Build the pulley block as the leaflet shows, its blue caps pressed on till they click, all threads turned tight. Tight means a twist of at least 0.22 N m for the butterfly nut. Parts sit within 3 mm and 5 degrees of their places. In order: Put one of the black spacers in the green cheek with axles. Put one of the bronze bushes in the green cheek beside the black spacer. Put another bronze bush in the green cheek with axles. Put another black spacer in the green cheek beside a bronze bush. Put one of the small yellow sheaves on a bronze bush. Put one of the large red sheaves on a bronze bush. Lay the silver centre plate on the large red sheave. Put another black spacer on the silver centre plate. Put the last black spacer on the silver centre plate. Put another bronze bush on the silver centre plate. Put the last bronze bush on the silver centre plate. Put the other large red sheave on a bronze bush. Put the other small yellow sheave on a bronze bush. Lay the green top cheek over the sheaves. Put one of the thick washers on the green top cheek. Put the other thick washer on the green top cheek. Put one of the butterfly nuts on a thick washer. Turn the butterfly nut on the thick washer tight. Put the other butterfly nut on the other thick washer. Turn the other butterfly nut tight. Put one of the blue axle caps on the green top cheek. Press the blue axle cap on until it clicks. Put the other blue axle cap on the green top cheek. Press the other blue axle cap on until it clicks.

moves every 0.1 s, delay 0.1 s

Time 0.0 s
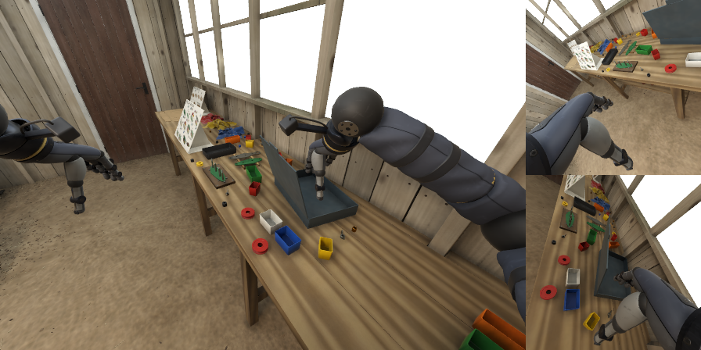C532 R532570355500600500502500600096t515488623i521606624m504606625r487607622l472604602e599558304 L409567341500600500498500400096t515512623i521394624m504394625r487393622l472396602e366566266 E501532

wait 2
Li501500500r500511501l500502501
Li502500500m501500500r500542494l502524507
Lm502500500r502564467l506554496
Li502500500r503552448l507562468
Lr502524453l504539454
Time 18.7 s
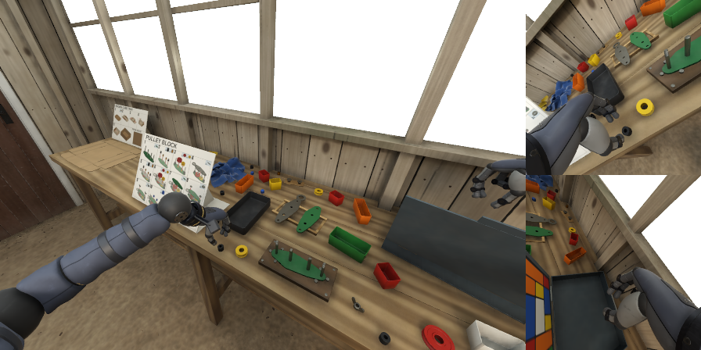C532 R644581349499600500498500600025t515527624i524567626m506567625r490540566l479539560e636565254 L464629361500600499448499415030t515476624i524431625m507431625r490460566l478461560e391596289 E501532

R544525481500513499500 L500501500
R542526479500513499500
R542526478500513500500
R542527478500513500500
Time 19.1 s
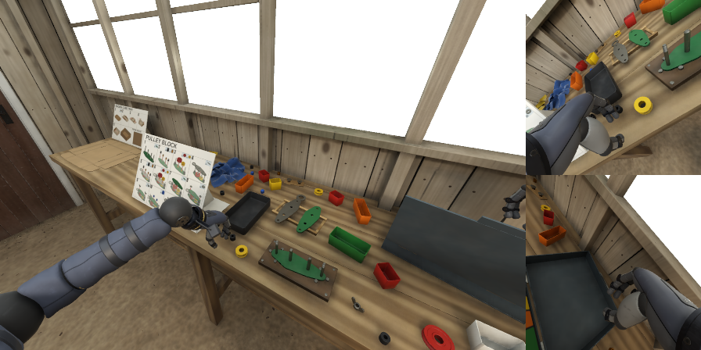C532 R666593340500600500519500598025t515527624i524567626m506567625r490540566l479539560e638562242 L464631360500600500448499414030t515476624i524431625m507431625r490460566l478461560e391597289 E501532

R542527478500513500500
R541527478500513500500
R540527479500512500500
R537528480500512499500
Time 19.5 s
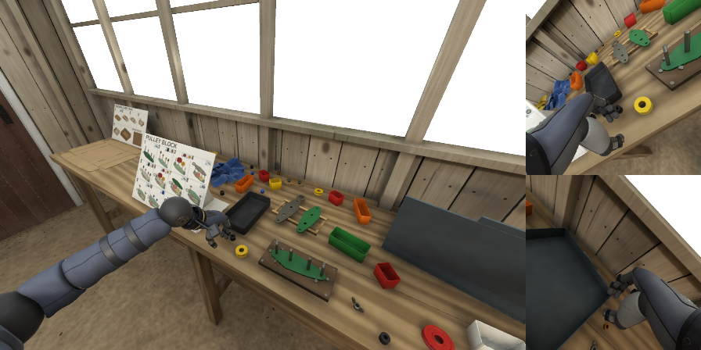C532 R682604331499600500535500594025t515527624i524567626m506567625r490540566l479539560e638561238 L464631360500600500448499414030t515476624i524431625m507431625r490460566l478461560e391597289 E501532

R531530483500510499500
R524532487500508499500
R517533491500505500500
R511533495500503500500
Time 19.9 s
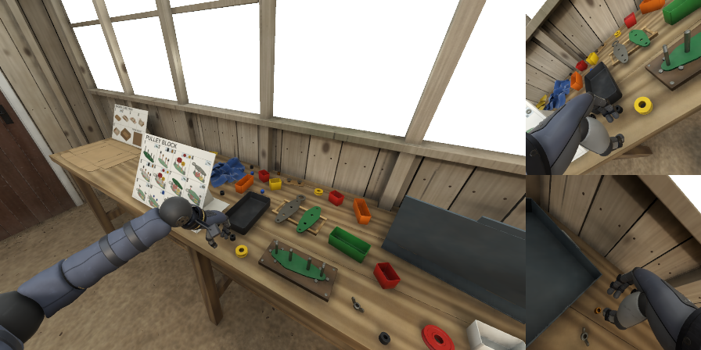C532 R695617324499600500549500587025t515527624i524567626m506567625r490540566l479539560e638562238 L464631360500600500448499414030t515476624i524431625m507431625r490460566l478461560e391597289 E501532

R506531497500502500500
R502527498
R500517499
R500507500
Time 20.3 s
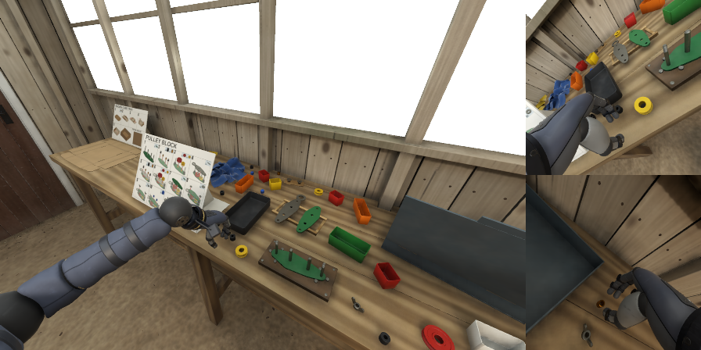C532 R699630322499600501552500586025t515527624i524567626m506567625r490540566l479539560e637566241 L464631360500600500448499414030t515476624i524431625m507431625r490460566l478461560e391597289 E501532

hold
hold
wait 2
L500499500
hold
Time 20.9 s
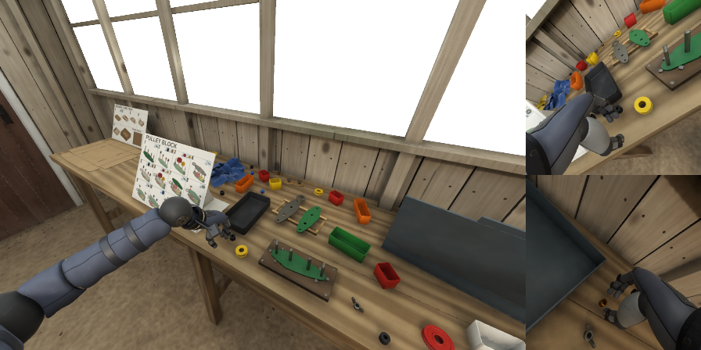C532 R699632322499600501552500586025t515527624i524567626m506567625r490540566l479539560e637567242 L464631360500600500448499414030t515476624i524431625m507431625r490460566l478461560e391597289 E501532

L500498500
L500489500501499499500
L501478500501497499500
L504468500500492500500
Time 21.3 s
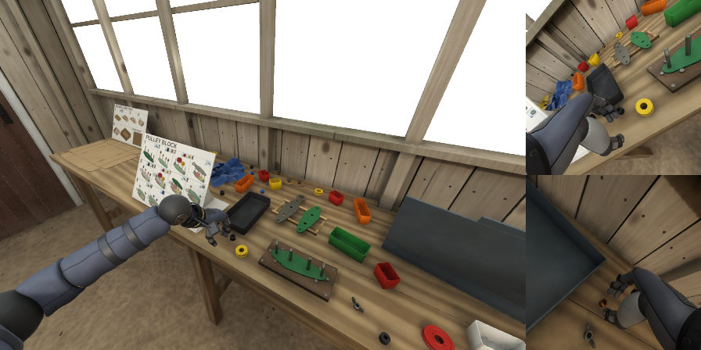C532 R699632322499600500552500586025t515527624i524567626m506567625r490540566l479539560e637567242 L464628361500600500449501414030t515476624i524431625m507431625r490460566l478461560e391597289 E501532

L507461500499488500500
L509457500500485500500
L510457500500483500500
L510458500500482501500
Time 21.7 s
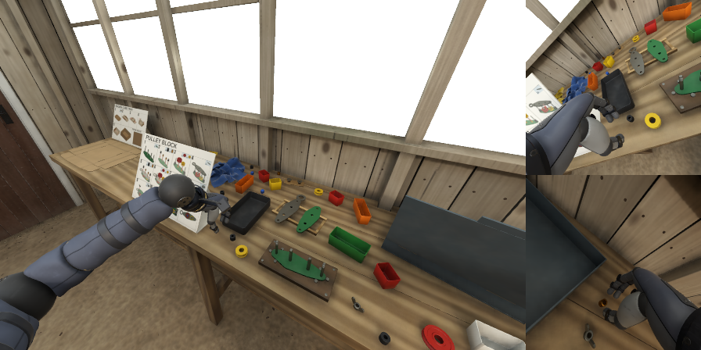C532 R699632322499600501552500586025t515527624i524567626m506567625r490540566l479539560e637567242 L467611360501600500466500406030t515476624i524431625m507431625r490460566l478461560e394592295 E501532

L509460499500482501500
L508466499500482500500e519481520
L506474499500482500500
L503493502500482500500
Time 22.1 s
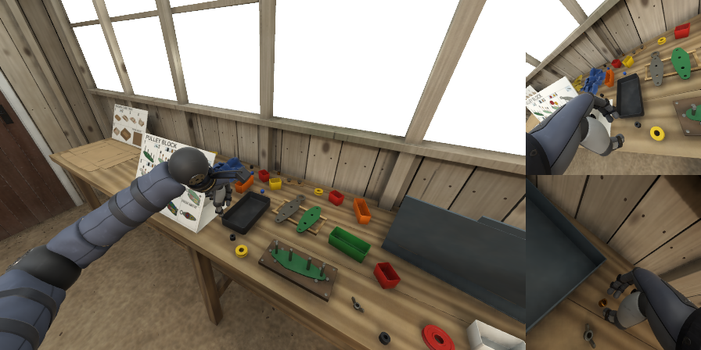C532 R699632322499600500552500586025t515527624i524567626m506567625r490540566l479539560e637567242 L471595360500600500493501400030t515476624i524431625m507431625r490460566l478461560e402584304 E501532

L501512506500482500500
L500525509499482500500
L501529510499482500500
L502532510500482500500
